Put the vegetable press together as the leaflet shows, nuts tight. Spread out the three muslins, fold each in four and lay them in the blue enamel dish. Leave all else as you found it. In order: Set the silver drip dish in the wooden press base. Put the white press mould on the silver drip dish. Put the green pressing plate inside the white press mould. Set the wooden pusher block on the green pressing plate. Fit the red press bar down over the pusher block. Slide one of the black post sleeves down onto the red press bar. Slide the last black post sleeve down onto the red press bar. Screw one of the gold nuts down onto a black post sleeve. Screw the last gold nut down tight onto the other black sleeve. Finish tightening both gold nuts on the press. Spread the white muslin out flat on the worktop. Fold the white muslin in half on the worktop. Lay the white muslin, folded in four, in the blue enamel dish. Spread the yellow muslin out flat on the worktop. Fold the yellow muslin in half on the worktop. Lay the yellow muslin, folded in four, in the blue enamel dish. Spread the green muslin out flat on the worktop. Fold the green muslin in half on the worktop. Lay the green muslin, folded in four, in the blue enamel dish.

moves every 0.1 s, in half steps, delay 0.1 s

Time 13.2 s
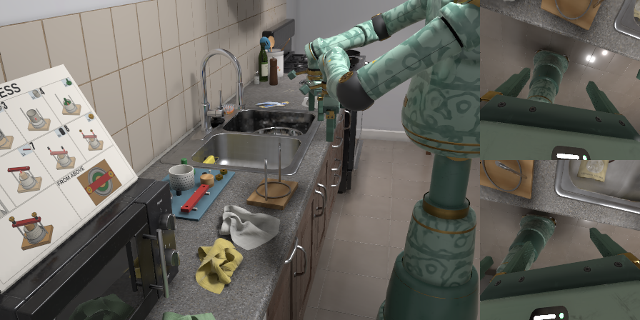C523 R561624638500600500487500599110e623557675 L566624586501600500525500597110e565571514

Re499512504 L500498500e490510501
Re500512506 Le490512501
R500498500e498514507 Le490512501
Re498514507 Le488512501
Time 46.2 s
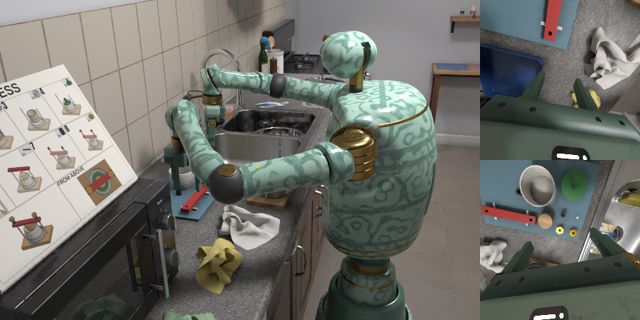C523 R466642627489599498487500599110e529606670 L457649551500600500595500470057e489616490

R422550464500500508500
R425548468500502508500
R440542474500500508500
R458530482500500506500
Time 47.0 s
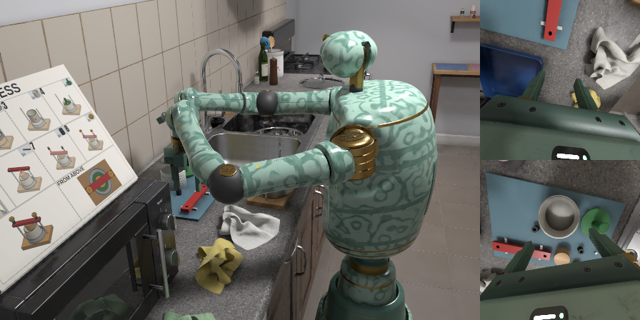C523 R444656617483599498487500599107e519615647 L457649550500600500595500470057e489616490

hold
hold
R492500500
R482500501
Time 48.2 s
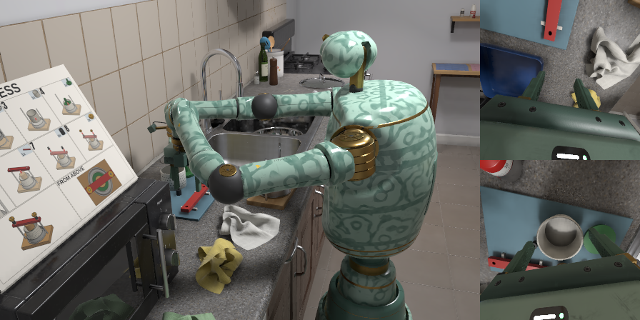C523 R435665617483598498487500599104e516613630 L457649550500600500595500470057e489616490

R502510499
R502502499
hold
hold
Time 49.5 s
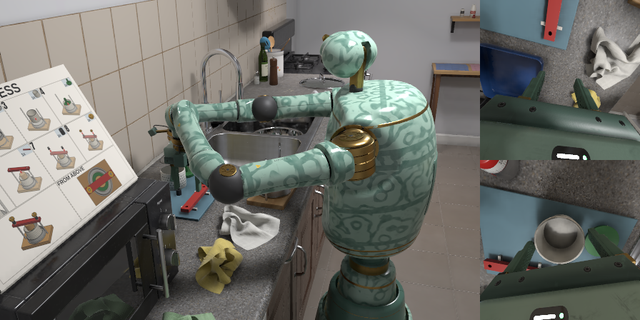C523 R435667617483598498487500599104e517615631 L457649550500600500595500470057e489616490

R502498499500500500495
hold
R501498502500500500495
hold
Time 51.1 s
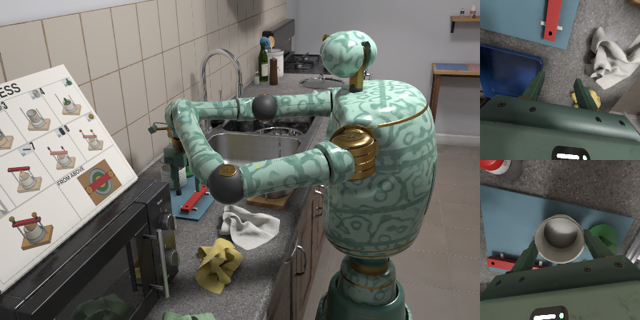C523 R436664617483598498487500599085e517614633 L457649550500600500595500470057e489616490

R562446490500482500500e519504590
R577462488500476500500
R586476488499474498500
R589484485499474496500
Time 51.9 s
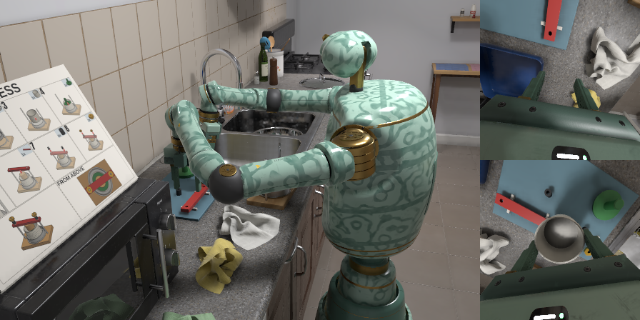C523 R466651612483598492457500590085e526617665 L457649550500600500595500470057e489616490

R589500485499472498500
R589500485499472498500
R591500483501472498500e519506526
R590500479501474498500
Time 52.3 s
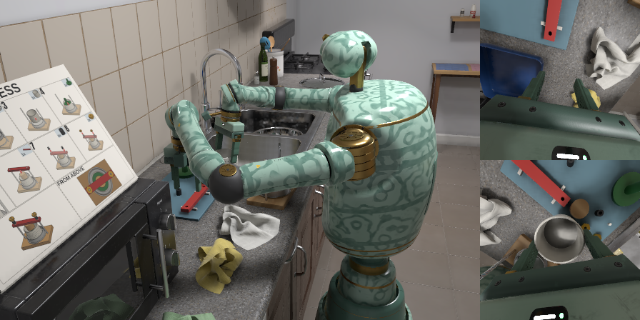C523 R484651610485598489440500580085e532617674 L457649550500600500595500470057e489616490

R586500473499482496500
R583500470
R585500468499498498500
R583502468e497488497
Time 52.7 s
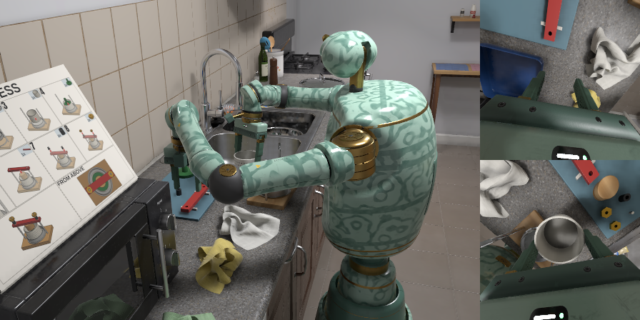C523 R503651605487598488430500572085e535616677 L457649551500600500595500470057e489616490

R584506466e491492490
R578510467e488494487
R552520478
R524528488
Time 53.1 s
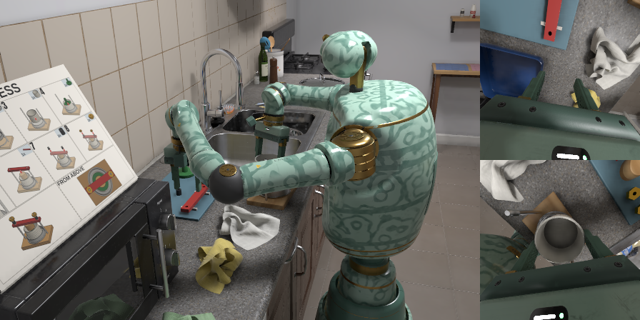C523 R519652598487598488430500572085e533614676 L457649551500600500595500470057e489616490

R507522496
hold
hold
hold
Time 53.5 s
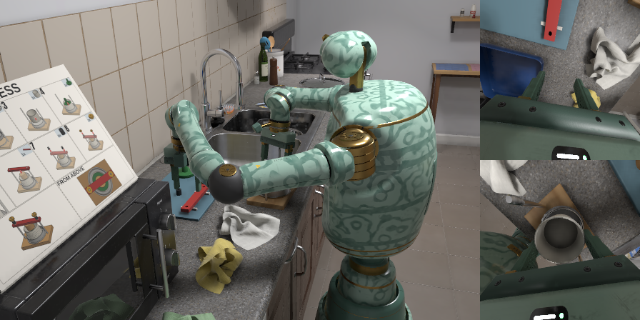C523 R522656597488598488430500572085e533617675 L457649551500600500595500470057e489616490

hold
R500502500
R498504501
R498506501
R498506501
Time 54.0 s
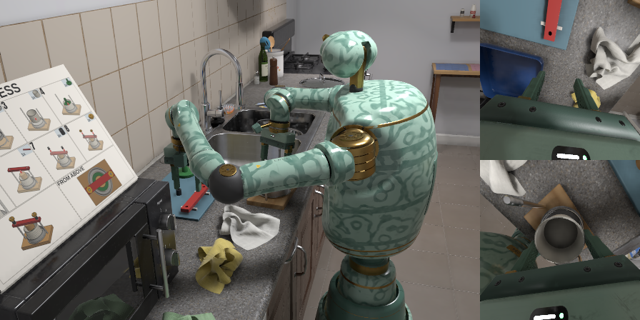C523 R522657597488598488430500572085e533617675 L457649550500600500595500470057e489616490

R499506498
R499506498
R500508500
R501508502
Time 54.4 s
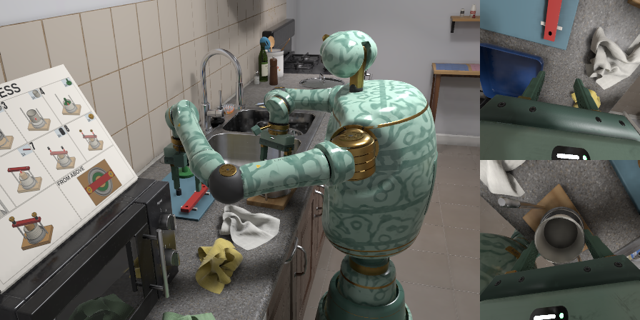C523 R522659597488598488430500572085e533619675 L457649550500600500595500470057e489616490

R502508499
R502506499
R502506499
R502508499
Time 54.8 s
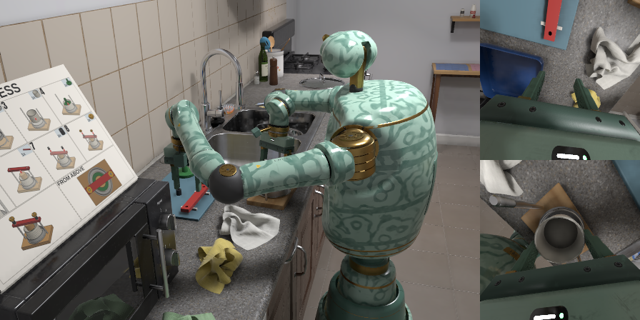C523 R522661597488598488430500572085e533621675 L457649550500600500595500470057e489616490

R502508499
R500508500
R500506500
R502506499
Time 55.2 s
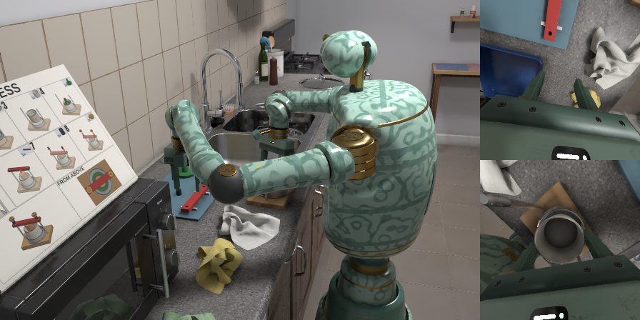C523 R521663597488598488430500572085e534622675 L457649550500600500595500470057e489616490

R502508499
R502508499
R500508500
R500498500
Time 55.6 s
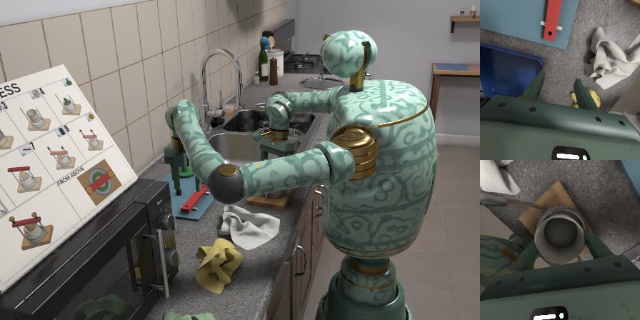C523 R522664597487598488430500572085e534623675 L457649550500600500595500470057e489616490

hold
hold
hold
hold
hold
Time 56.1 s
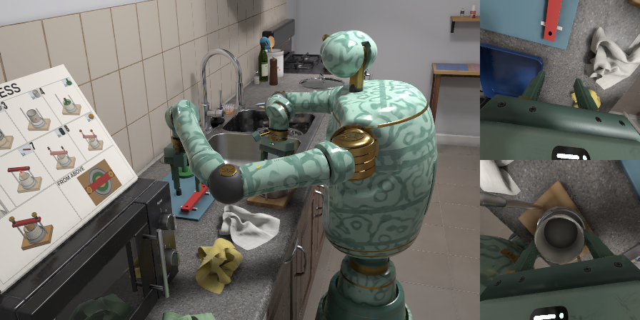C523 R522664597488598488430500572085e534623675 L457649550500600500595500470057e489616490

R500500500500500500517
hold
hold
R502498499
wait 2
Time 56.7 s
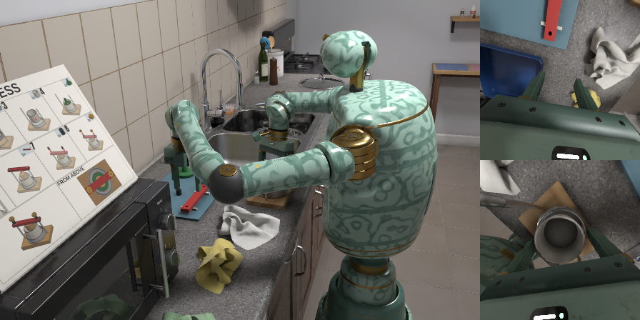C523 R522664597488598488430500572102e534623675 L457649551500600500595500470057e489616490

R502490499
R502480499
R502468499
R500460500
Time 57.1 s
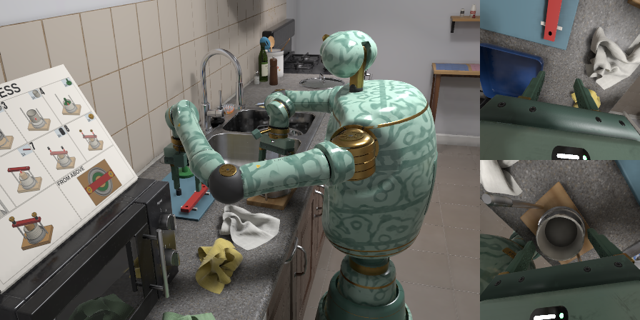C523 R522660597488598487430500572102e533619675 L457649551500600500595500470057e489616490

R500464500
R502474499
R502486499
hold
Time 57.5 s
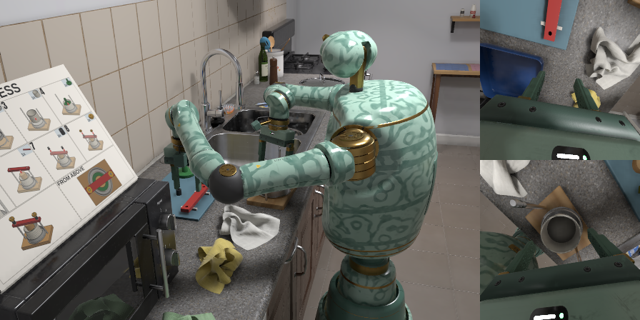C523 R522654597488598488430500572102e533614675 L457649550500600500595500470057e489616490

hold
R483492506
R462484514e506504507
R440476522e506502509
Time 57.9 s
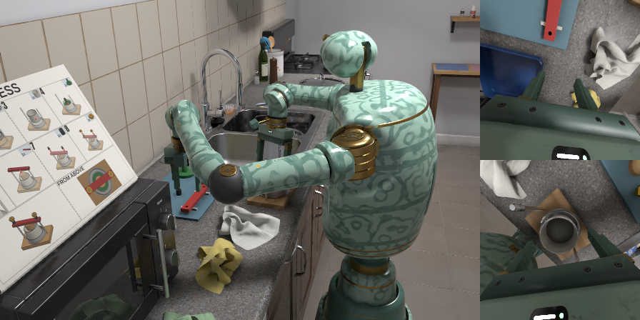C523 R519653598488598488430500572102e533614676 L457649550500600500595500470057e489616490

R423474530500500500497e506500507
R414478535501504502500e503500505
R415486539501508502495e500504500
R415494545501516502500
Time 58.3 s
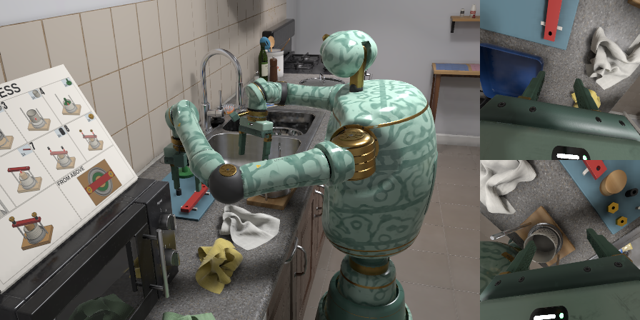C523 R500648605488599488432501573095e534614677 L457649551500600500595500470057e489616490

R416498551501526502495
R420498556501532502500
R423498561501532502495
R424500563501532502500
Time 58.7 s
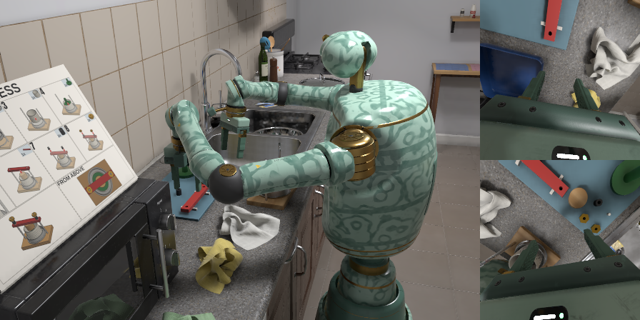C523 R483648617486599490448501585085e534614677 L457649550500600500595500470057e489616490

R424500563502532501495e494504491
R422500558502530501500e487504483
R419500554501530502495e481502474
R418508548501526502500
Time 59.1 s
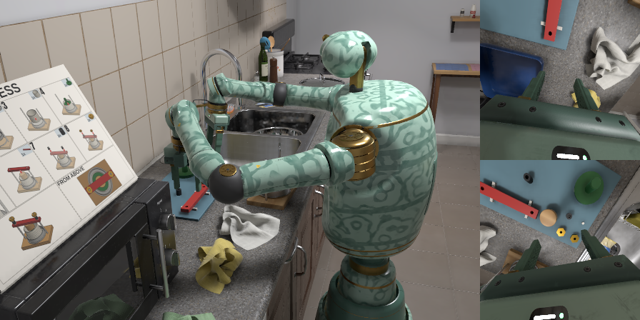C523 R468648628485599494466501594075e533614675 L457649551500600500595500470057e489616490

R418518544502522501495
R416530543503520503500
R421536537501518504495
R437534529501514502500
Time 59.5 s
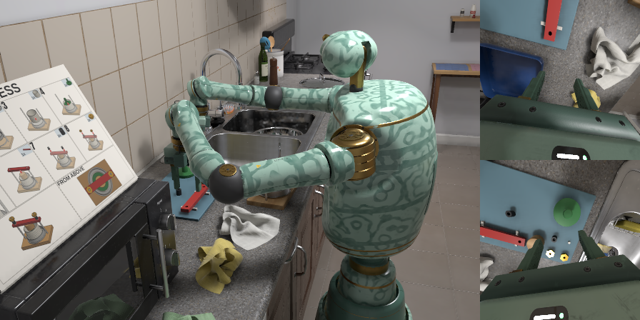C523 R451653637484599496481500598065e527615666 L457649550500600500595500470057e489616490

R455524518501510502495
R473512509503506503500
R490502503503502503495
hold
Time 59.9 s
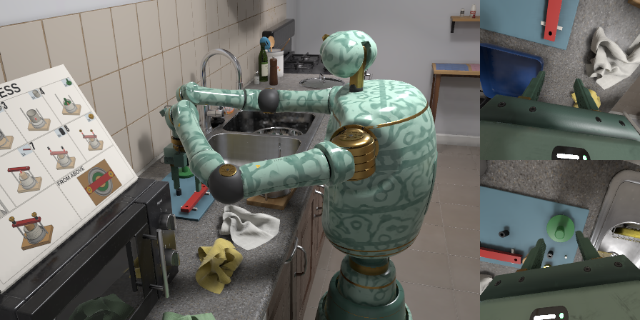C523 R442657641483599498487500599055e522615657 L457649550500600500595500470057e489616490

R502498499501500502496
hold
hold
R500508500500500500497
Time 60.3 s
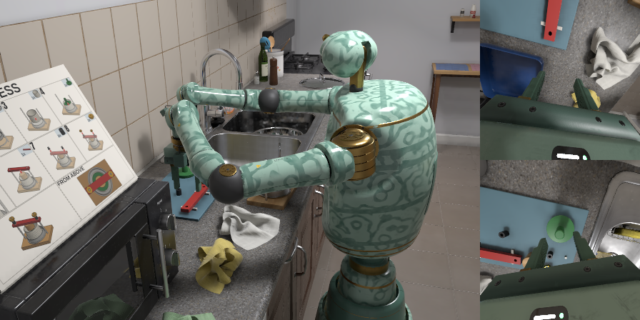C523 R443657641483598498487500599051e522615657 L457649551500600500595500470057e489616490

R500520500500500500495
R499532498500500500495
R501540498500500500495
R501536498
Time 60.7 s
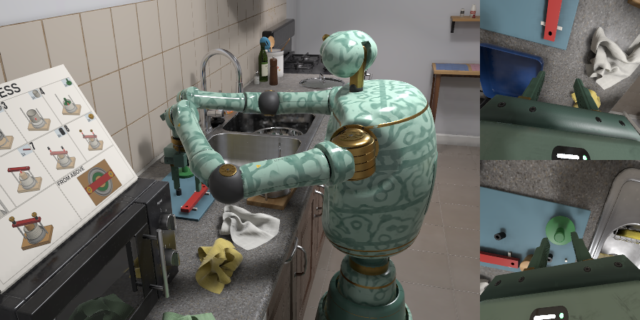C523 R442662641483598498487500599041e522617657 L457649551500600500595500470057e489616490

R501526498
R499512498
hold
hold
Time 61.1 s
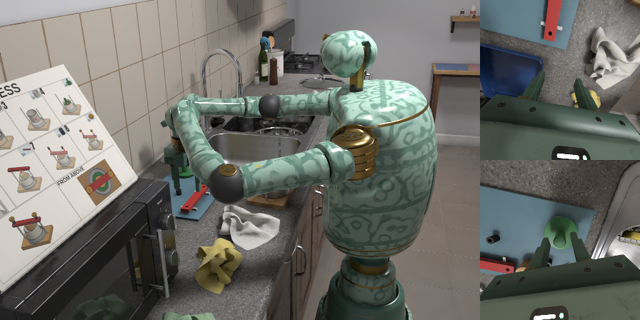C523 R442667640483599498487500599041e523620656 L457649550500600500595500470057e489616490

hold
R502498501500502500460
hold
R502500499
hold
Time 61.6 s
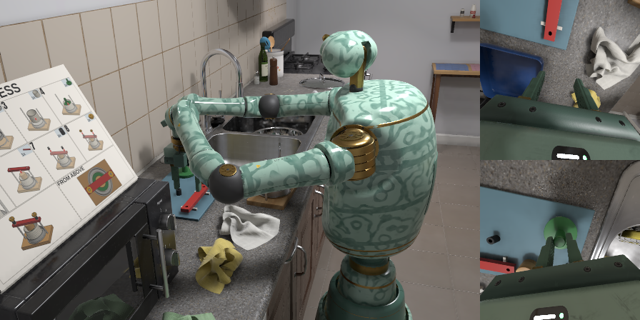C523 R442667641483599498488500599021e523620657 L457649551500600500595500470057e489616490

hold
hold
R502482499
R506460498498498501500
R515436494500494500500
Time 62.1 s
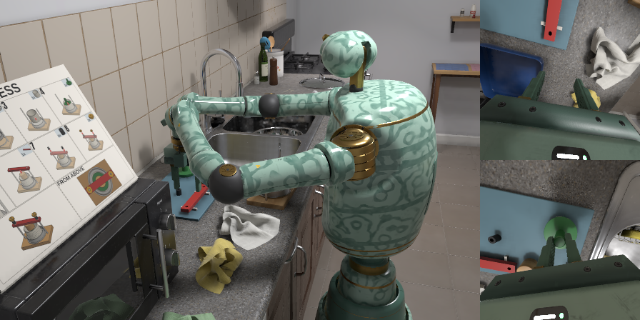C523 R443663640483598498487500599021e523619657 L457649551500600500595500470057e489616490

R528428489500490500500
R545436476500482500500
R561452463500476500500
R571464457500476500500
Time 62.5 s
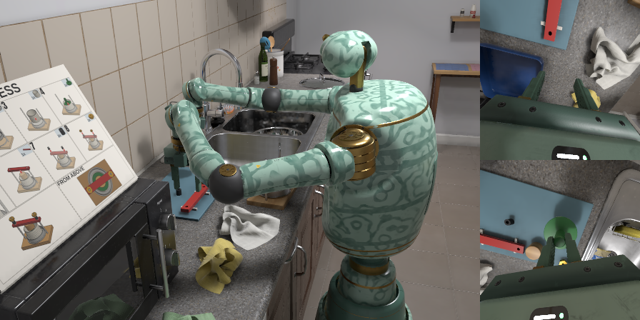C523 R449652637482598496478500598021e525616662 L457649550500600500595500470057e489616490

R576472451498476499500
R576478451499476498500
R576482451499476498500
R576486449499474498500
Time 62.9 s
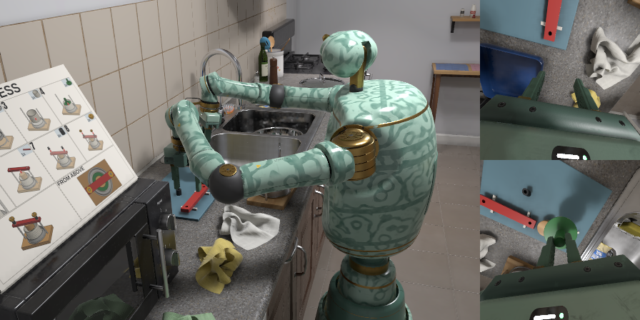C523 R467646626483598493459499591021e531615673 L457649550500600500595500470057e489616490

R575486447499472498500
R577488447499472498500
R577488447499474498500
R578490449499474498500
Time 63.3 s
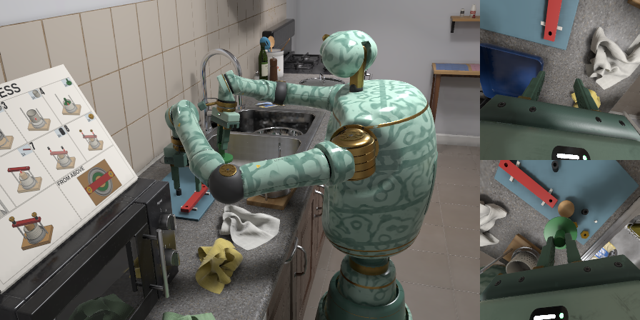C523 R483644615485598490442499582021e533612676 L457649550500600500595500470057e489616490

R578494451499474498500
R581496454499480498500e501496502
R583496460499486498500
R585498463
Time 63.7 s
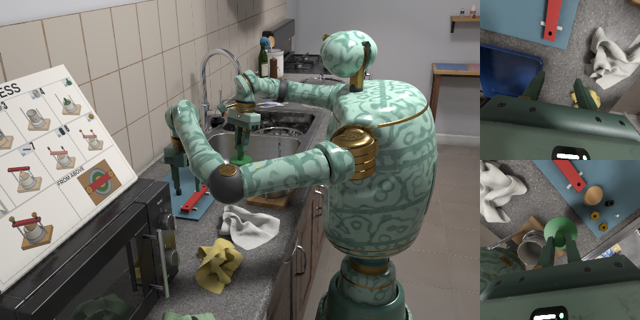C523 R497643607487598488432500573021e533611676 L457649551500600500595500470057e489616490

R586500465
R584500466
R582504466e493486489
R560512476
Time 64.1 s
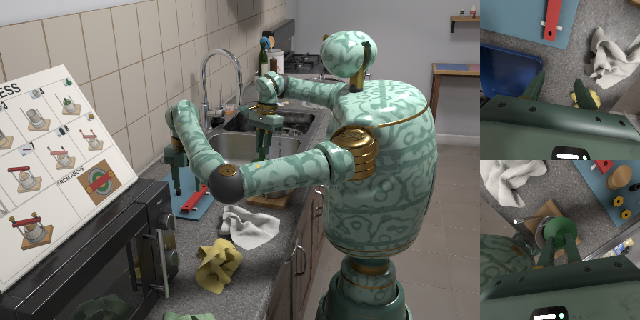C523 R515643600487598488430499572021e533606676 L457649550500600500595500470057e489616490

R535518485
R515514494
hold
hold
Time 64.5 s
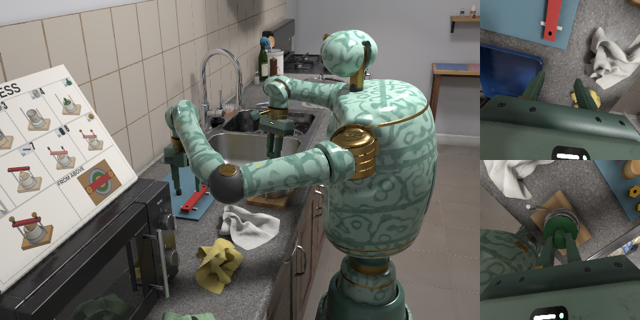C523 R521646597488599488430500572021e532607675 L457649551500600500595500470057e490616490

hold
R502500499
R502502499
R502504499
R502506499
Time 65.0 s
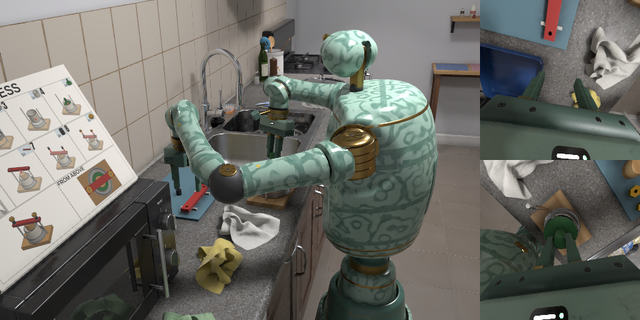C523 R522646597488599488430500572021e532607675 L457649551500600500595500470057e490616490

R502508501
R501508502
R500506500
R502506499
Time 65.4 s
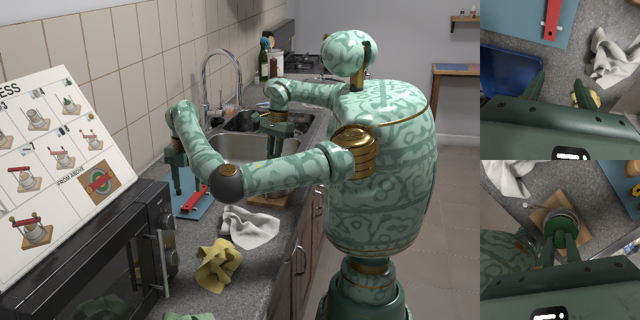C523 R522648597488599488430500572021e532609675 L457649551500600500595500470057e490616490

R502508499
R500508500
R500508500
R502508499
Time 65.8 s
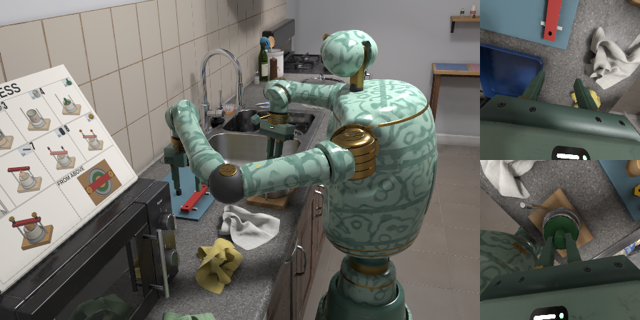C523 R521650597488598488430500572021e532610675 L457649551500600500595500470057e490616490

R502508499
R502508499
R502508499
R500508500
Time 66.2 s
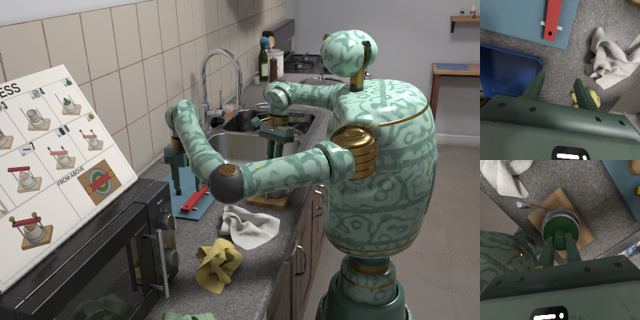C523 R522652597488598488430500572021e532612675 L457649550500600500595500470057e490616490

R500506500
R502506499
R502508499
R502508499
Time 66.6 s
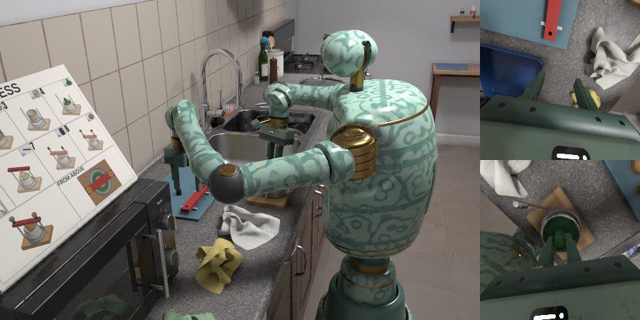C523 R522654597488598488430500572021e533613675 L457649551500600500595500470057e490616490

R500508500
R500508500
R502508499
R502508501
